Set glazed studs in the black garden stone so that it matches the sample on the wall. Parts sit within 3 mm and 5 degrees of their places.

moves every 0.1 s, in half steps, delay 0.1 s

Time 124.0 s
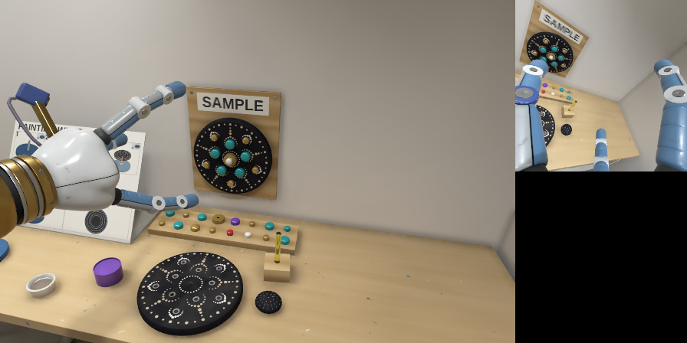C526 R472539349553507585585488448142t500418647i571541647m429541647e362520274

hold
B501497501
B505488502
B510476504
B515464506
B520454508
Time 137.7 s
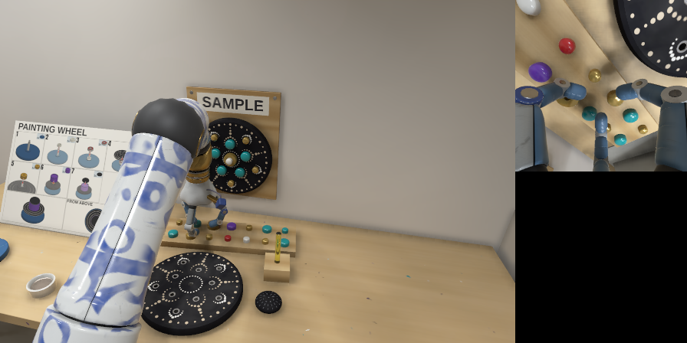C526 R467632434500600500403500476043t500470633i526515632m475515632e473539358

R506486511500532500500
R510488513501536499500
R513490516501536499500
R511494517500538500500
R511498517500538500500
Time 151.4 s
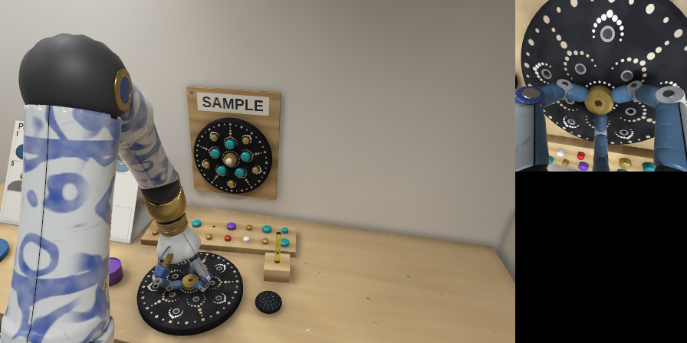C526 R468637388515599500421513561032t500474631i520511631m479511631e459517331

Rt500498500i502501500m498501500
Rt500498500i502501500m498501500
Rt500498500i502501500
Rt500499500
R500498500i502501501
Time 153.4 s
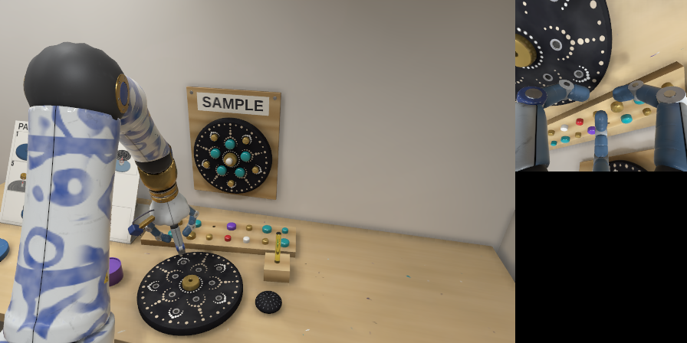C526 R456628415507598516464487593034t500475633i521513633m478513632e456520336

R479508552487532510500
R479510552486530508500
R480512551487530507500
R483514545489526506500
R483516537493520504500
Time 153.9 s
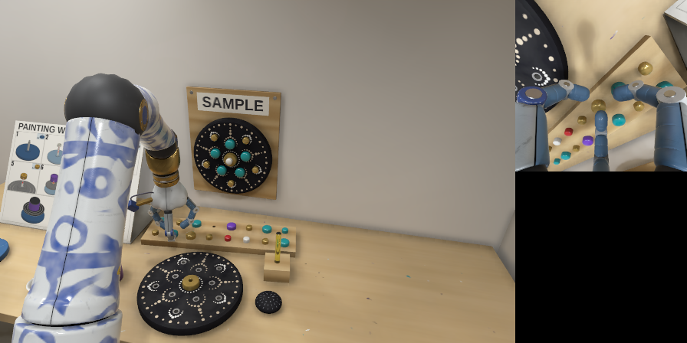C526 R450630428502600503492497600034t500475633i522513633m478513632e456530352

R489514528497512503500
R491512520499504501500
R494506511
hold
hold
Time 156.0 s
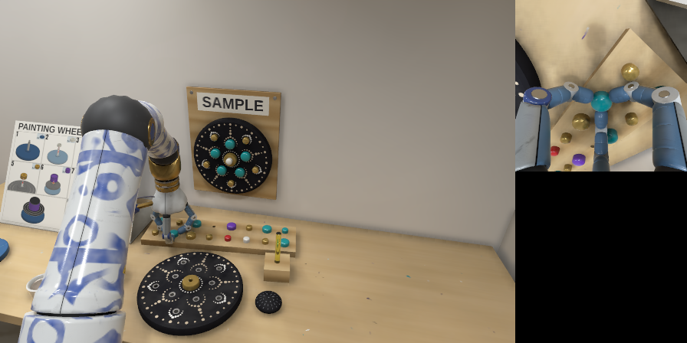C526 R448639434500600500499500600023t500481631i517509632m483510632e454539361

R500494500i491496495
R500488500m508496495
R500480500
R501476496
R509474480503500500500
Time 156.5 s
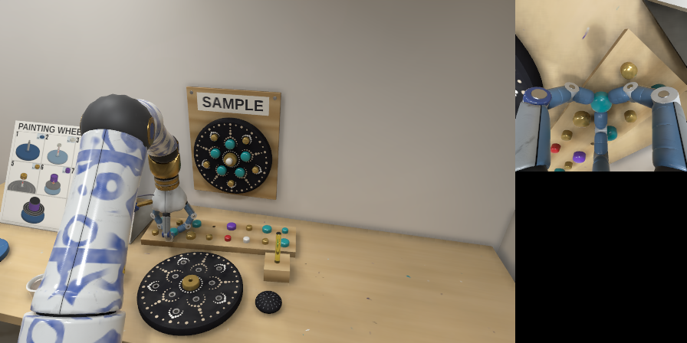C526 R448637434500600500499500600022t500481631i516509631m483509631e454538361

R517474460510500501500
R526472438520498500500
R531472424528498500500
R534474415533496499500
R538478411533496496500
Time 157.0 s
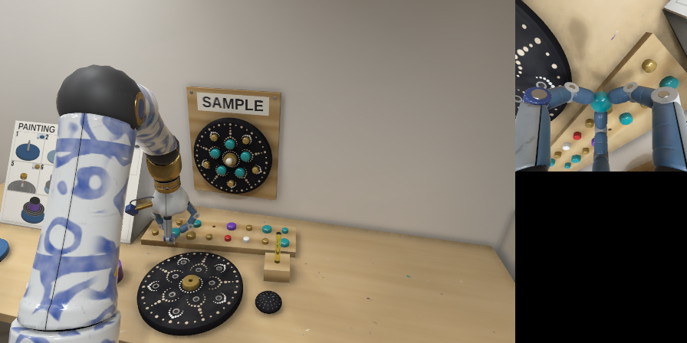C526 R453630422500599514498486599022t500481631i516509631m483509631e456525345

R540482407524498496500
R540488404511498494500
R540494407490498496500
R540502412470496499500
R540510418462496501500
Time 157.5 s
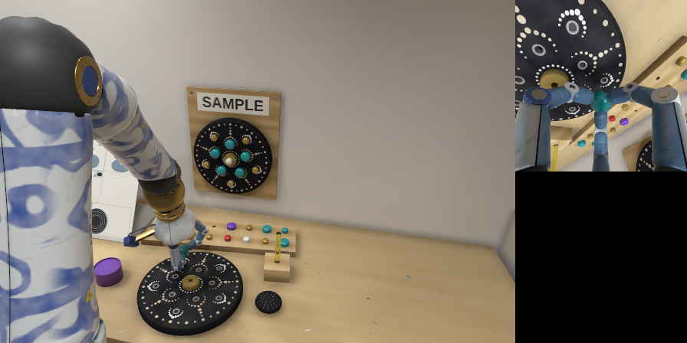C526 R463626399503595530495471595022t500481631i516509631m483509631e457513319

R536520422463498503500
R530526434469498503500
R524528448475498503500
R517524466i492495495
R509516480493500501500
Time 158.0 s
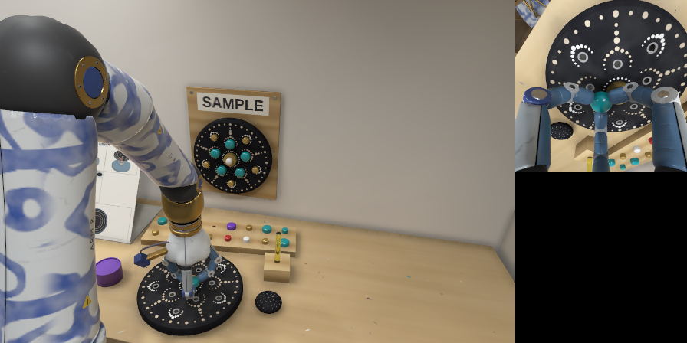C526 R471631380500600503492497600022t500481631i516509631m483509631e459513319

R504508490
hold
R500500500499500499500
hold
hold
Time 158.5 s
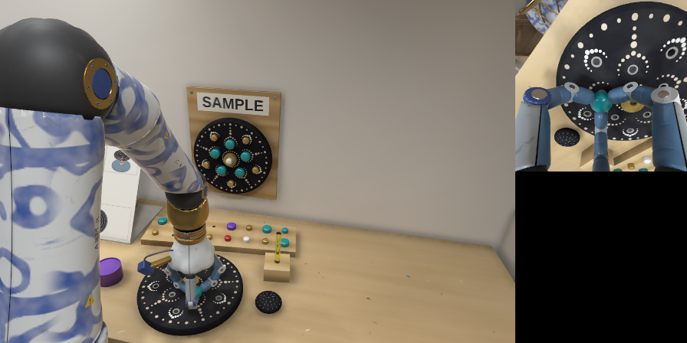C526 R473633377500600500492500600022t500481631i517509631m483509631e460514320

R500500500
R500504500
R500508500
R500510500
R500510500
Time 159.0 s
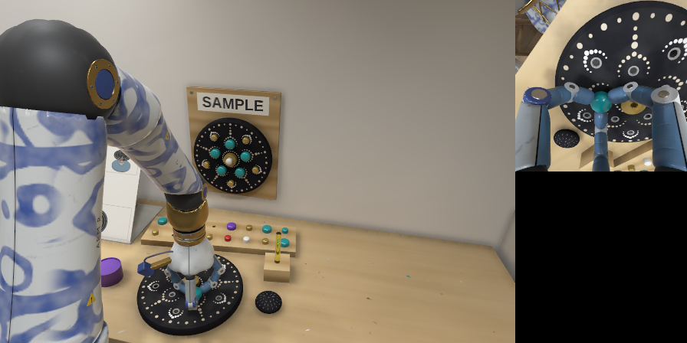C526 R473634377500600500492500600022t500481631i517509631m483509631e460514321

R500510500
R500512500
R500512500
R500510500
hold
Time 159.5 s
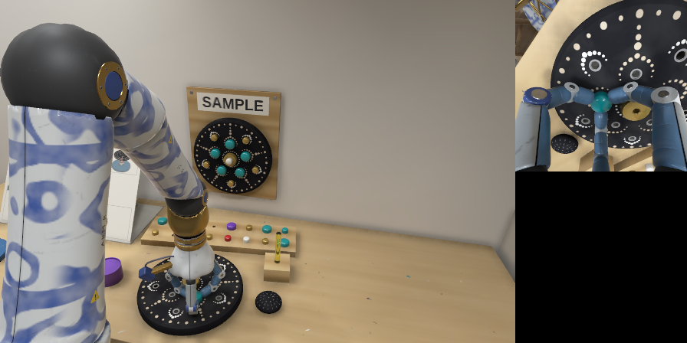C526 R473637377500600500492500600022t500481631i517509631m483509631e461515323

hold
R500500500
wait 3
Rt500504498i493496496m507496496
Rt500502499i497498498m503498498
Rt500499500i500500501m500500501
Rt500499500i501501500m499501500
Rt500498500i502501500m499501500
Rm499501500
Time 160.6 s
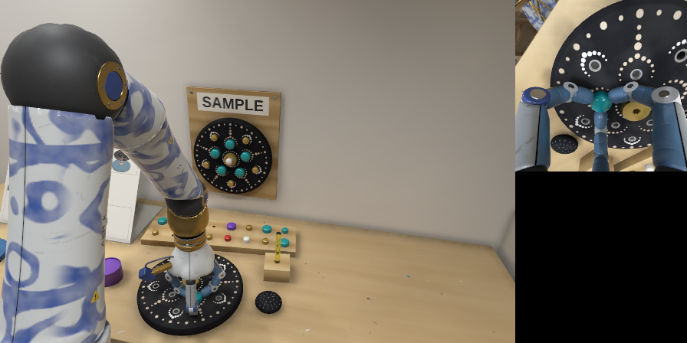C526 R473637377500600500492500600024t500480631i518509631m482510631e461515324

Rm499501500
Rt500499500
Rm499501500
R500490500i501501500m499501500
R500478500t500499500i502501500m498501500
R497468517503496500500t500498500
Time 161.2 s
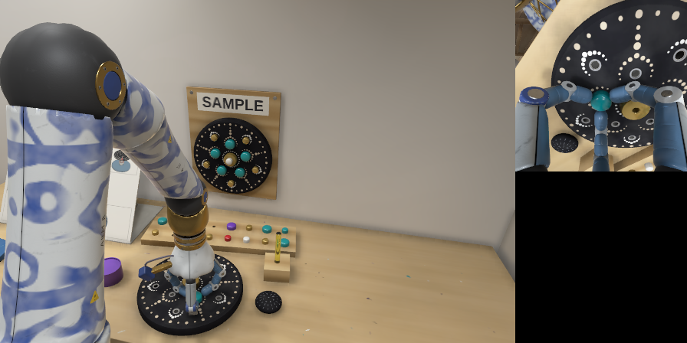C526 R473636377500600500492500600027t500478631i519510631m481511631e461514323

R494466537504490499500t500497501i502502501m498501501
R490466561510480499500
R486468579514474497500
R486474593518470496500i501501501m499501501
R483482602520468494500
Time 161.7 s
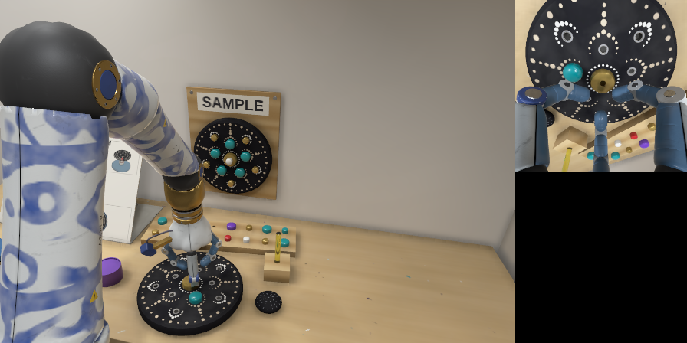C526 R470627391501600508477493597033t500475632i521512632m479512632e460514323

R483492607517466494500
R483500610511466494500
R483506613500464497500
R481512612489466497500
R483518607483466497500
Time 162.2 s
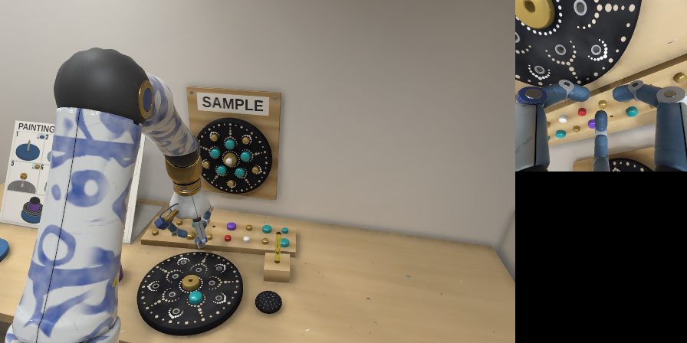C526 R466626420501599514449488585034t500475632i521512632m478513632e462521338

R483522605482468499500
R487524592484474501500
R488524574490480501500
R493520549494488500500
R494514531
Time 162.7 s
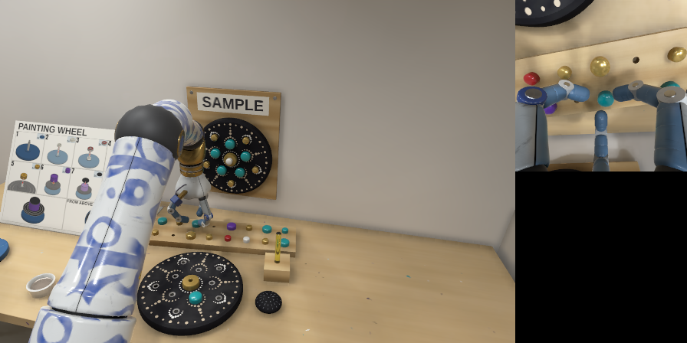C526 R462632442500600500430500571034t500475632i521512632m478513632e464543363

R499508516
hold
hold
hold
hold
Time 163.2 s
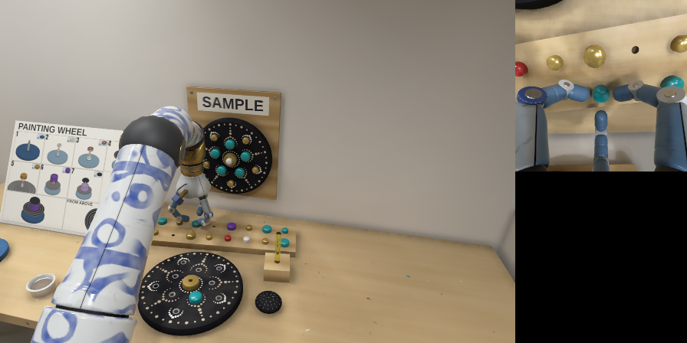C526 R462633445500600500430500571034t500475632i521512632m478513632e463548367

hold
R500498500
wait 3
R500512503
R501526504
R501528501
R500520500
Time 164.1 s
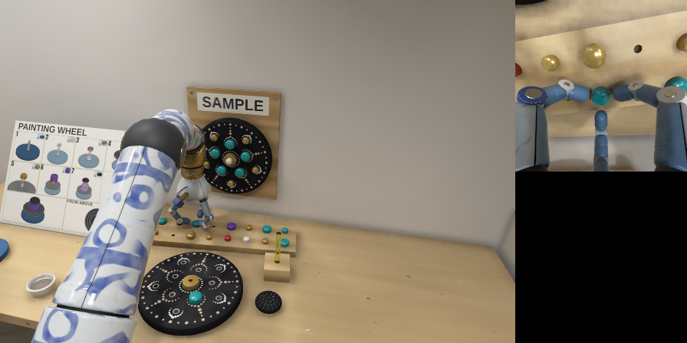C526 R462637446500600500430500571034t500475632i521512632m478513632e464549368

R500510500
hold
hold
Rt500505500i496498500m504498500
hold
Ri496498500
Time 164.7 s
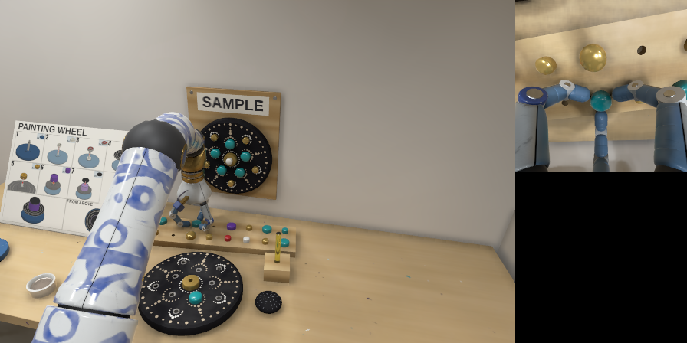C526 R462638446500600500430500571030t500477632i520512632m480512632e464550369

Rt500503500i496498500m504498500
Rt500503500
Rt500501499i497498498m503498498
Rt500503497i493496495m507496495
Rt500506495i490494493m510494493
R500496500t500506496m509495494
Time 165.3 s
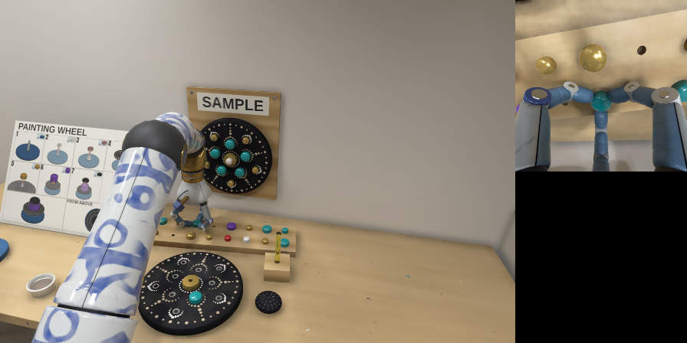C526 R462639446500600500430500571023t500480632i517510632m483510632e464550369

R500492500t500503498i495497497m505497497
R500486500
R500478500
R499472487503500500500
R499468467506498500500
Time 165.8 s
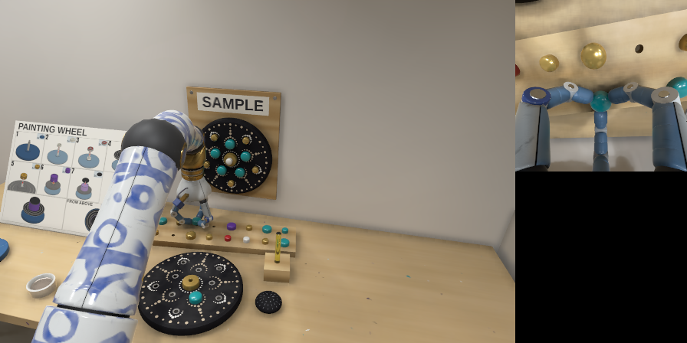C526 R462636446500600500430500571022t500480631i517509631m484509631e464549368

R499464445514496500500
R499464425524494499500i494497497
R497470407531494497500t500505498i493496496m506497497
R497478398534494497500t500505497i492495495m508496496
R496488391528492497500t500506497m508496495
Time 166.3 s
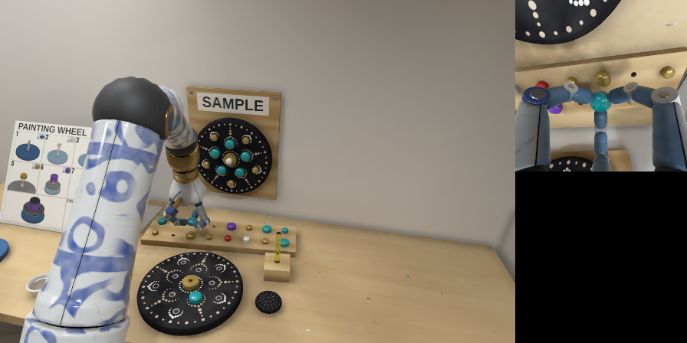C526 R461628431501599517427489567022t500480631i517509631m484509631e464528349

R496496388517492497500
R497502390500492497500
R497508395480494500500
R496514400466494500500
R497520404459492501500
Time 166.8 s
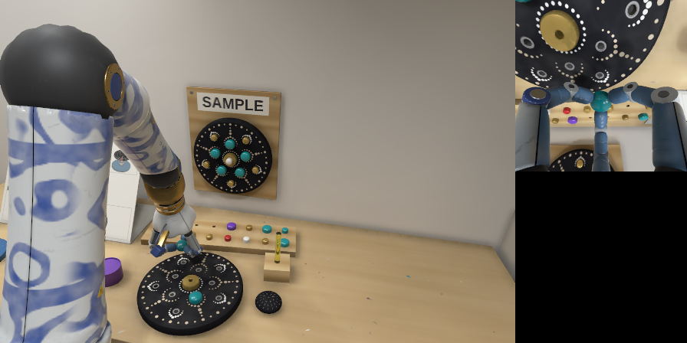C526 R460626404502596527422484561022t500481631i517509631m484509631e460515324

R496522414463492503500
R499522428470496501500
R497520446480498500500
R499516465489498500500
R500508480t500503498i495497497m504497498
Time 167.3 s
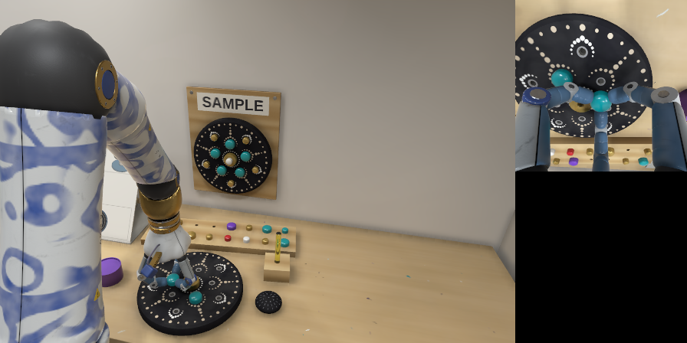C526 R460632383501600502420499560022t500481631i517509631m484509631e459514322

hold
R499500499499500501500
hold
hold
R500502500
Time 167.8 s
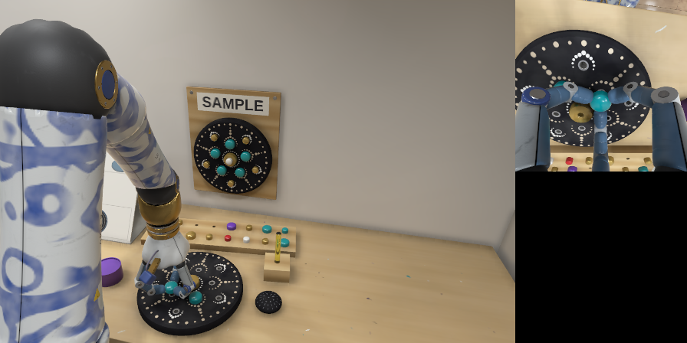C526 R459633380500600500419500559022t500480631i517509631m484509631e460514321

R500506503
R500510503
R500510500
R499512499
R500512500
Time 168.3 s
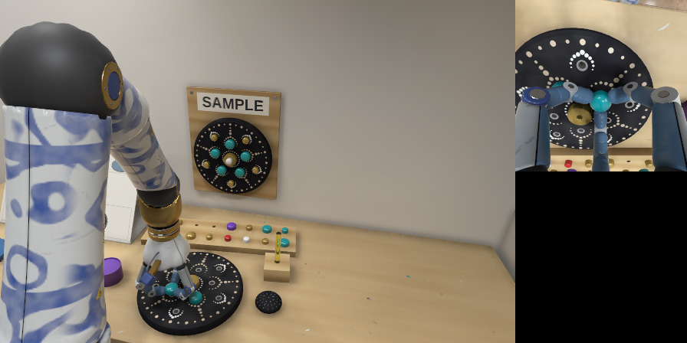C526 R459635380500600500419500559022t500480631i517509631m484509631e460514323

R501510501
R500510500
R500508500
R500504500
Rt500504498m505498497
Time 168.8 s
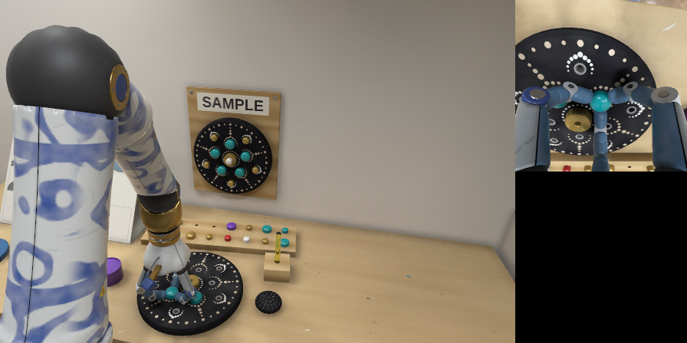C526 R459637381500600500419500559022t500480631i517509631m484508631e461515325

Rt500505498i493496497m506497497
Ri492495496m507496496
R500500500t500506497i492495495m508496495
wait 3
Rt500504498i495497497m505497497
Rt500501500i499499500m501499500
Rt500499500i501500500m499500500
Rt500498500i501501500m499501500
Rt500498500i502501500m498501500
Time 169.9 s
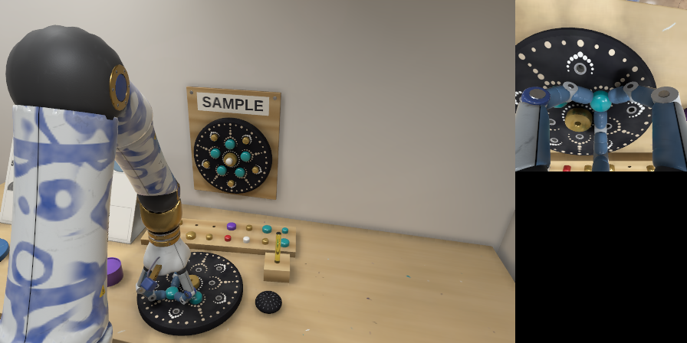C526 R459637381500600500419500559024t500479631i517509632m483509631e461515325

Ri501501500
R500496500t500499500
R500482500
R507470504t500498500i502501500m498501500
R520466517503498500500t500498501i503502501m498502501
R532466533510494499500t500498501m498502501
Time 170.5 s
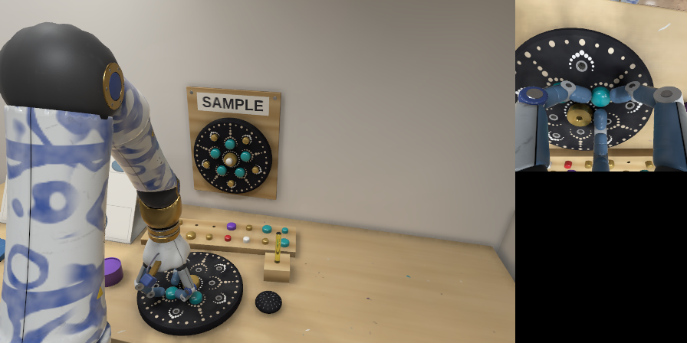C526 R460634381500600500419500559027t500477631i519510631m481510631e460514323

R544464550518490496500m498502501
R551464560527488493500
R554466568531488492500
R555470575534488489500
R556476577534488486500
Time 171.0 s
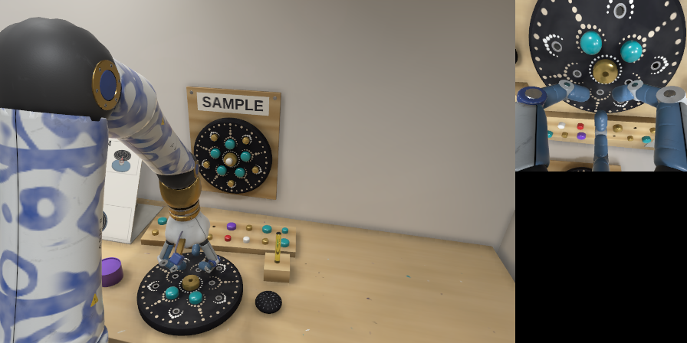C526 R471625394503598518415494552033t500475632i521512632m479512632e461513319

R561482578530486485500
R565488579520486486500
R569494581506488489500
R576500577487488496500
R582508568473488499500
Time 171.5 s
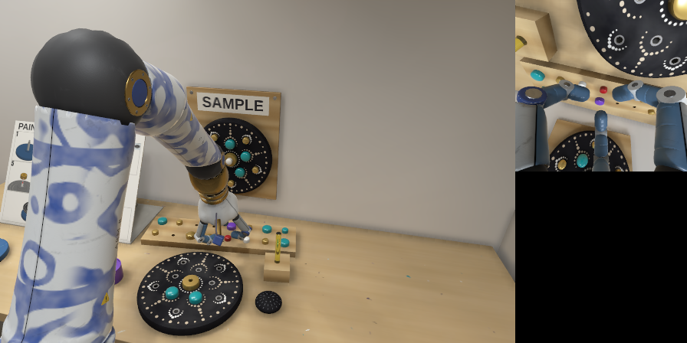C526 R488620415510593536408495540033t500475632i521512632m479512632e467517326

R586520555469488503500
R586528541467486504500
R589536524469486508500
R585540509472488508500
R571538495480492506500
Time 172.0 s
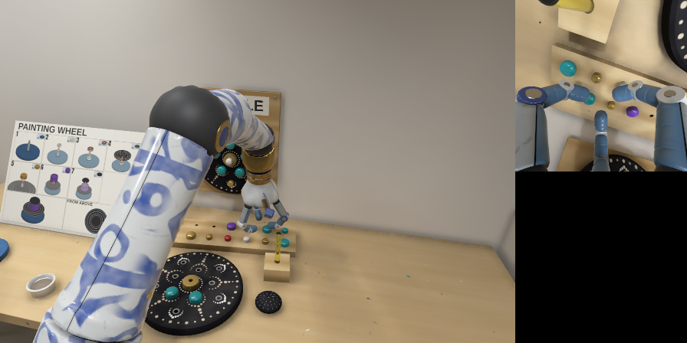C526 R510626427504599510404501529033t500475632i521512632m478512632e484534348

R551530489489496503500
R533520490496500501500
R518512493
R507504496500500500500
hold
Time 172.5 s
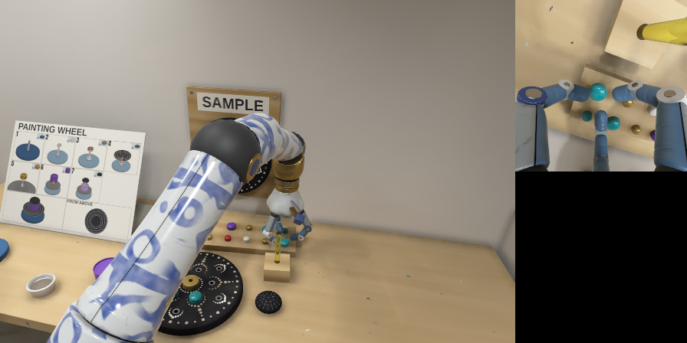C526 R522633425500600500403500525033t500475632i521512632m478512632e492545353

hold
R503514503
R506526506
R504528504
R501518501
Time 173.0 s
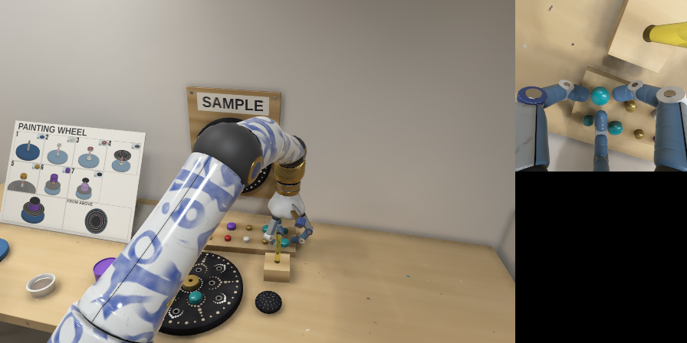C526 R523636425500600500403500525033t500475632i521512632m478512632e493546354

R500510500
hold
hold
Rt500503501i498499501m502499501
Rt500505501i496498501m504498501
Rt500505500i496498500
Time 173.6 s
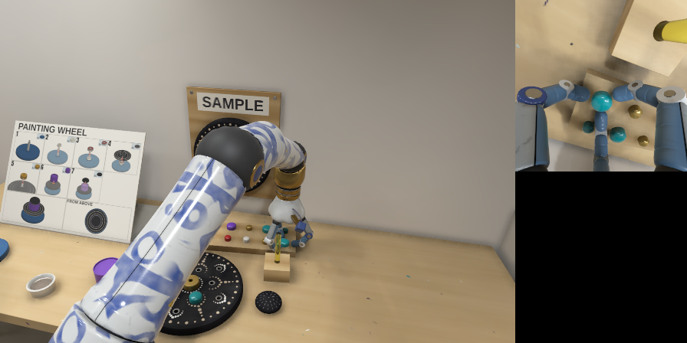C526 R523638425500600500403500525033t500476632i521512632m479512632e494548355

Rt500504500i495498500m504498500
Rt500500499i498499499m502499499
Rt500502497i494497496m505497496
Rt500505496i491495494m509495494
Rt500507496i490494493m510494494
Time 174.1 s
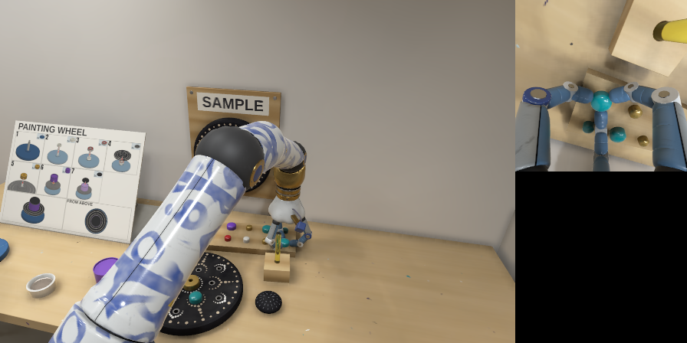C526 R523639425500600500403500525023t500480631i517510632m483510632e494548355

R500498500t500506497m509495495
R500494500
R500488500i491495495
R500480500
R497476500
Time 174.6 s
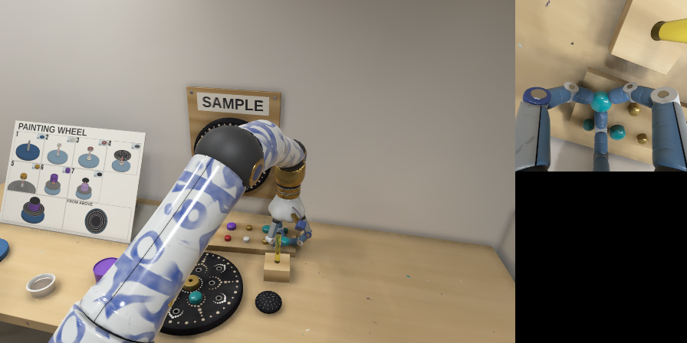C526 R523637425500600500403500525022t500481631i516509631m483509631e493547355

R482470501501496499500
R463462503507494496500
R442456498516490493500
R426456491521486490500
R414462479525482489500
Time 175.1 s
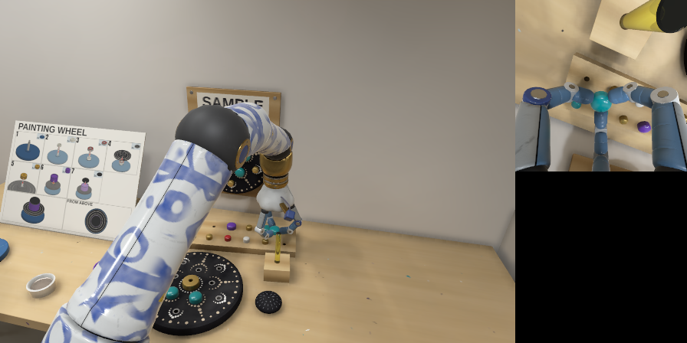C526 R514628426504600508402502520022t500481631i516509631m483509631e489539350

R410470466528482489500
R408482453527482490500
R408494445523482492500
R408504442508480497500
R414510442490480501500
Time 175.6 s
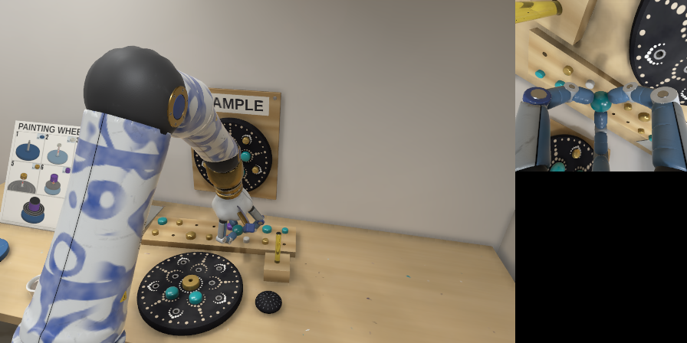C526 R490623416510594531401509505022t500481631i516509631m483509631e473520331

R418516443476482507500
R421520443469482508500
R422524445466482508500
R427528446466482506500
R436528456473486504500
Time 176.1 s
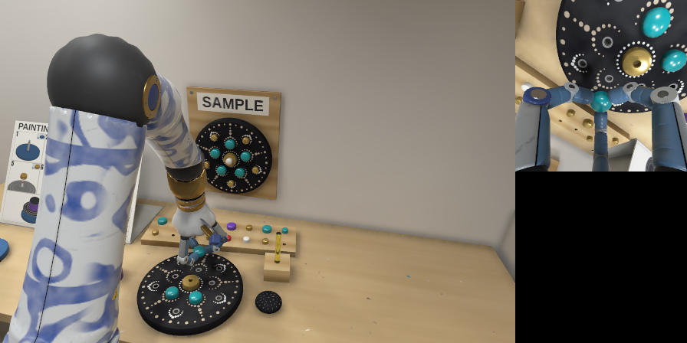C526 R469628401502599512401504487022t500481631i516509631m483509631e467517328

R449524466480490503500
R463518477489496503500
R476512487
R489506494
hold
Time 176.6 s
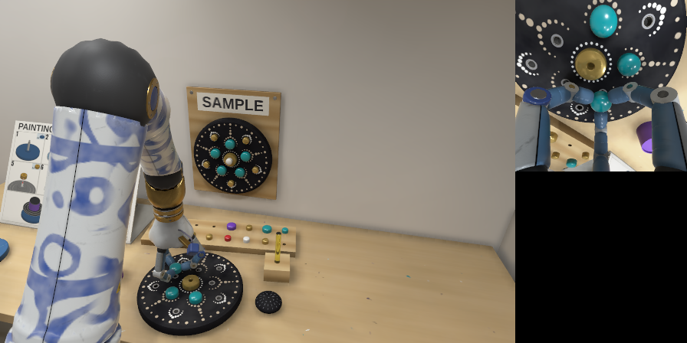C526 R459633394500600500402500481022t500481631i516509631m483509631e466518331

R500500500
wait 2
R500504500
R500508500
R500510500
R500510500
